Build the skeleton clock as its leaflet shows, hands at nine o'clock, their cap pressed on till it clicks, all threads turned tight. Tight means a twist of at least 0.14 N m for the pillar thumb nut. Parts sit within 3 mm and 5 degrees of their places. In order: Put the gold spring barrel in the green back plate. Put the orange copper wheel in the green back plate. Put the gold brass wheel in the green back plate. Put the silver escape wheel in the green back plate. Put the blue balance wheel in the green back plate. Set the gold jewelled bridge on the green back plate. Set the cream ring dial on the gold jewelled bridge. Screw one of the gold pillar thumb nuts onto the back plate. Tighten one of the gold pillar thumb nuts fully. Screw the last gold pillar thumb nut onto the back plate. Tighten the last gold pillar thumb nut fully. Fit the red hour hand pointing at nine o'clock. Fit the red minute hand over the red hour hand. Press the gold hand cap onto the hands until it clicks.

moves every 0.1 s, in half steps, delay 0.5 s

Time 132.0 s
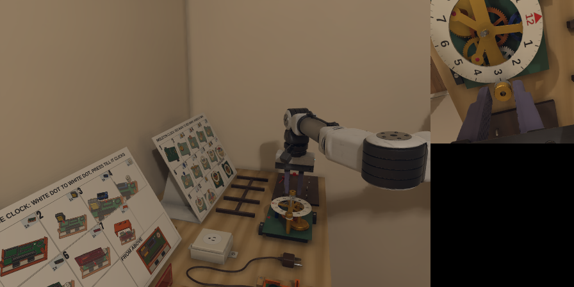C517 R562609462501600500401501515026e578548374

R500500500500386500500e500502500
R500500500500386500500
R500500500500388500500
R500500500500388500500e501510499
R500500500499386499500e500504503
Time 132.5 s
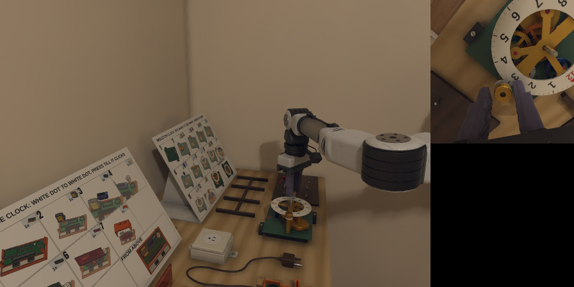C517 R562609463501600500429501430026e579550374

R500500500499386499500
R500500500500386500500e501508499
R500502500500386500500
R501500499500394500500e501506496
R500500500500432500500
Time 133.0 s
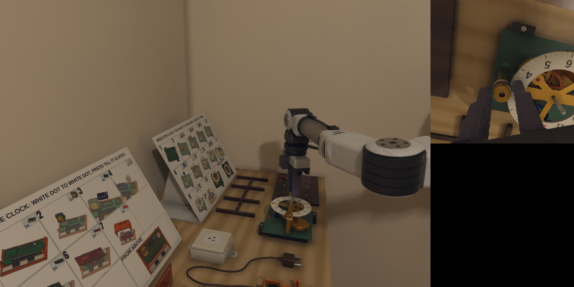C517 R562609463501600500523500403026e579552374

R500498500500474500500
R500500500500496500500
hold
R500500500500500500487
hold
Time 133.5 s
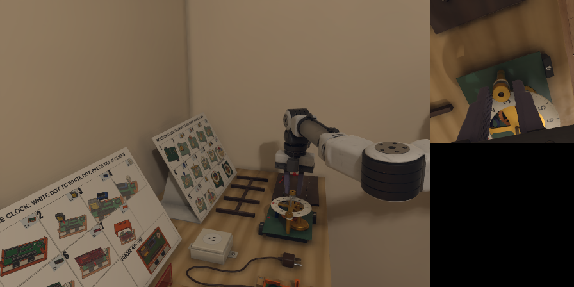C517 R562609463502600500595498468026e579554374

hold
hold
hold
hold
R503500500500508500500
R503502500500546500500
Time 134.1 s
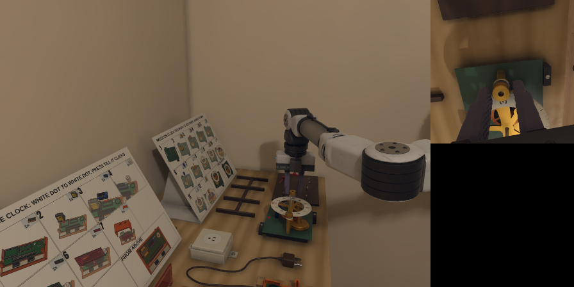C517 R562609462502600500598499480026e579554374

R501502499500588500490e499492501
R501502499500610500500
R501502499500614500500e499490501
R503502500500614500500
R503502500500614500500e499490501
